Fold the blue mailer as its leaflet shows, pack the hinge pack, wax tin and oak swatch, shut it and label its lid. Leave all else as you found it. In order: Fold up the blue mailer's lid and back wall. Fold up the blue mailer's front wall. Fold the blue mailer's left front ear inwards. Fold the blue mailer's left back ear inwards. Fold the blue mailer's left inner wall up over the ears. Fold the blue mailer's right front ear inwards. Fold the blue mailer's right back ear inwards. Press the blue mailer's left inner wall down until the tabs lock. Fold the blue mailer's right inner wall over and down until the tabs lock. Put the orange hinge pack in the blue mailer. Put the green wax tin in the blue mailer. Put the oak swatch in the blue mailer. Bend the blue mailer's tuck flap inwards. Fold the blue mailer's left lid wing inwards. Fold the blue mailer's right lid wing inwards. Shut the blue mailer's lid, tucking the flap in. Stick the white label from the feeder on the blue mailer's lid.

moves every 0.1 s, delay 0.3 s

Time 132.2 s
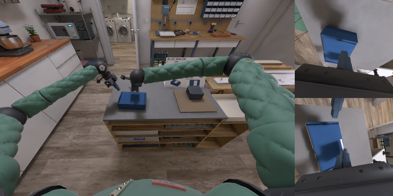C546 R473622399477579556504443582000e609554358 L441633404542591498505500600000e339596307

hold
R502507498
R502515496
R501520491
R500521486
R500521483501500501500
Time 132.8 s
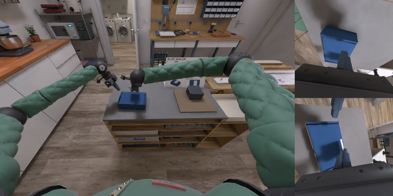C545 R473623399477579556504443582000e609555358 L441633404542591498505500600000e339596307

R500519483503500500500e495515501 L504499499
R501519485504501500500 L519504500500500501500
R500517487504500500500 L536509501500500502500
R501514491503500500500 L544511502500501503500
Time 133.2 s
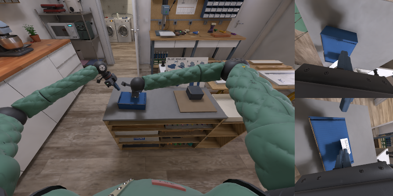C546 R473632393477579557504443582000e609562357 L441633404542591498505500600000e339596307

R501511494502500500500 L543512502500501503500
R500507496503500500500 L541513502500500502500e530510523
R500503497 L537514501501500502500e527508520
R500501498501500500500 L531515499
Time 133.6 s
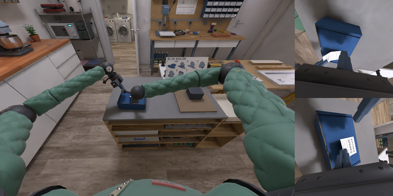C545 R473640388477576561504438579000e608567357 L454636405540592498505500600000e347599314

L524517498
L512513499
R500498499500500500514 L504508499
L501503499
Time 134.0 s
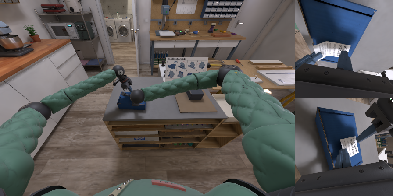C546 R473643388477574563504436577000e606570357 L469643406538593498506500600000e356603321

hold
hold
hold
hold
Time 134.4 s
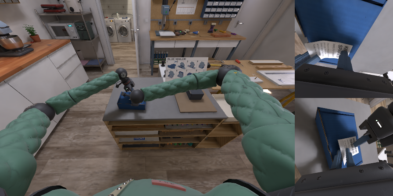C545 R472643388478574563504436577014e606570358 L472647406538593498506499600000e359605322

R501498497
R502496488
R504492477500500500526 L501501498
R513485471e510494497 L501497495
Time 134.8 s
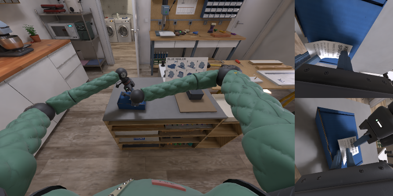C545 R472643388478574563504436577014e606570358 L472647406538593498506500600000e359605323

R524478469 L501492490
R532473468 L500491480
R537472469 L500495473
R544475474e543484480 L500502479
